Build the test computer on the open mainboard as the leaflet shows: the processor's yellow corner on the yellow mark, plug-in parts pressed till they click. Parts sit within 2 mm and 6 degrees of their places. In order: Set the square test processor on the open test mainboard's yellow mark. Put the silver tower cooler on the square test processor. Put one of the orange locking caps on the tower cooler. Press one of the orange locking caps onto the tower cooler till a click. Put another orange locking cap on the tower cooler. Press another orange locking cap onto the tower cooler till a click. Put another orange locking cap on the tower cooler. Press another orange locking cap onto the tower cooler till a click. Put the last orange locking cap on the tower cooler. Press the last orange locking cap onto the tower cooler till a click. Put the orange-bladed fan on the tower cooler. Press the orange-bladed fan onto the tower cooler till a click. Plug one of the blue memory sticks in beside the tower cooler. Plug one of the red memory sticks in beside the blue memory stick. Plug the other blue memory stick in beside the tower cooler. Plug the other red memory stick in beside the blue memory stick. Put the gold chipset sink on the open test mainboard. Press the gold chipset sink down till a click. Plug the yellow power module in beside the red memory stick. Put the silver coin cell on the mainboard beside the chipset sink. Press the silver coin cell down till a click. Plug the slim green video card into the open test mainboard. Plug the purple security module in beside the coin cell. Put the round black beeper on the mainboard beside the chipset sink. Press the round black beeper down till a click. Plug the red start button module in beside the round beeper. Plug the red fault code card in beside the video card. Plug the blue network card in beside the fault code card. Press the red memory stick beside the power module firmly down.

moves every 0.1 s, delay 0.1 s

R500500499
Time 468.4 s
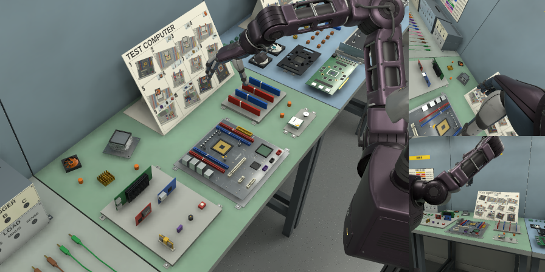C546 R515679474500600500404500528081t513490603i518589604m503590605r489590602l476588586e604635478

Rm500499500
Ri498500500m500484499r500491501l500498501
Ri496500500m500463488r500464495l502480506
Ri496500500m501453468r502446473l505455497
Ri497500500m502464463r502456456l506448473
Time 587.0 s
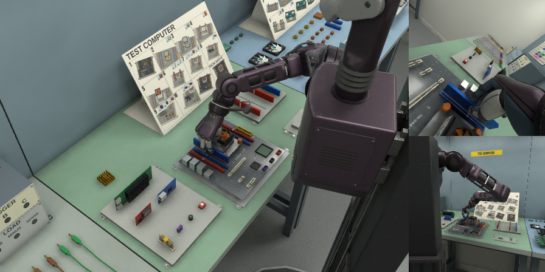C546 R505745473500600500439500421002t513531604i520546605m505546605r492534548l482534544e580689508

hold
R500500499
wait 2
R500501499
R500503498501501501500
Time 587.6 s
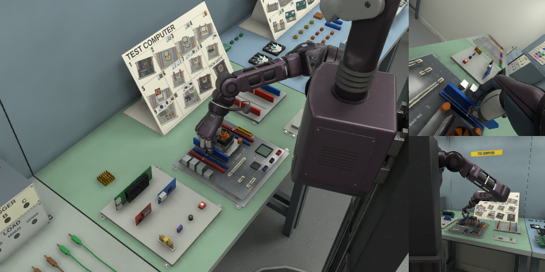C546 R505745474500600500439500421002t513531604i520546605m505546605r492534548l482534544e580689508

R500505498
R500505499
R500505499
R500504499t502511496i498493497m500495498r500501499l500501499
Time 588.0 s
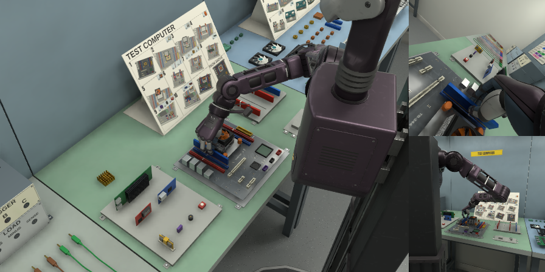C546 R505747474499600501438500422002t513531604i520546605m505546605r492534548l482534544e580690508

R500504499
R500504499
hold
hold
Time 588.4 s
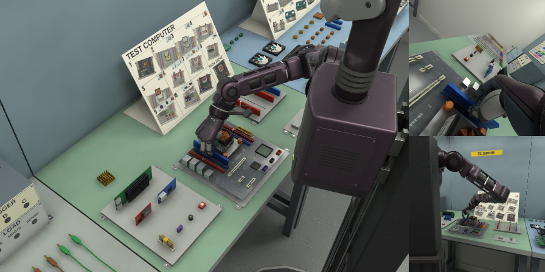C546 R505748473499600501438500422002t513531604i520546605m506546605r492535547l482535543e580690507

Rr499501499
hold
R500502500
R501503501t503523490i497488495m499489495r500500501l500500501
R502505502500501500500t506537477i495480489m498482489
R502507502t508544466i494475485m497477485
R501508502r500501500
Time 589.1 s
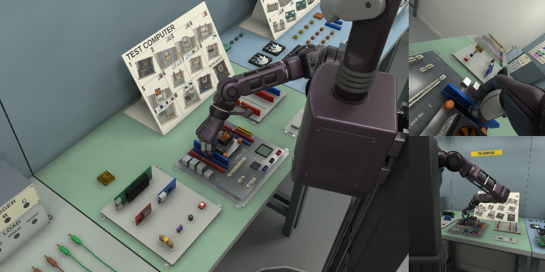C546 R505749474499600501437499422001t513532604i520545605m506545605r491535548l482535543e581690507

R501510502t508543466m497477484r500501499l500500499
R501511502i494475484
R500512502t508543466i494476486
R500514502
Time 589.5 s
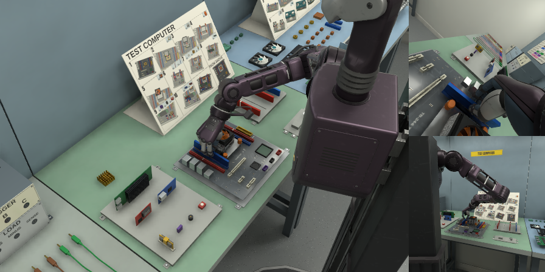C546 R505750474498600500437499422000t513533603i520545605m506546605r491536547l481535543e581691507

R500514503
hold
R501509501
R501505501
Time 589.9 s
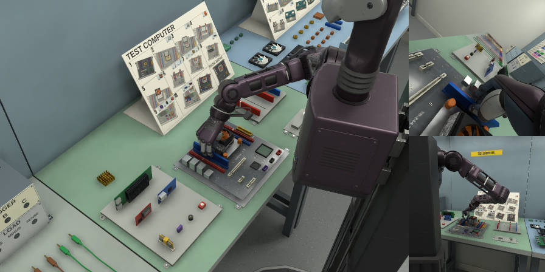C546 R505751474498600500437498422000t513533603i520545605m506546605r491536547l481535543e581691507

R501503500
R501500500
R501499499
hold
